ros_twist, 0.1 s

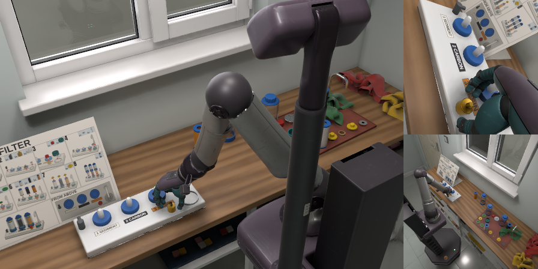R 397 249 859, 1 -1 -100, 71 71 0, 43, tips 15 18 124, 24 77 125, 6 76 125, -10 40 60, -21 40 54. Base. Camera -507 595 1868, 70 -36 -61, -49 -87 -4

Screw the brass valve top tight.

twist: {linear: {x: -0.004, y: 0.002, z: -0.002}, angular: {x: 0.01, y: 0.02, z: 2.16}}
gripper: {position: 0.044}
thumb: {thumb_x: 0.000, thumb_y: 0.000, thumb_z: 0.000}
index: {index_x: 0.000, index_y: 0.000, index_z: 0.000}
middle: {middle_x: 0.000, middle_y: 0.000, middle_z: 0.000}
ring: {ring_x: 0.000, ring_y: 0.000, ring_z: 0.000}
little: {little_x: 0.002, little_y: -0.013, little_z: 0.010}
cmd_vel: {linear: {x: 0.000, y: 0.000}, angular: {z: 0.00}}
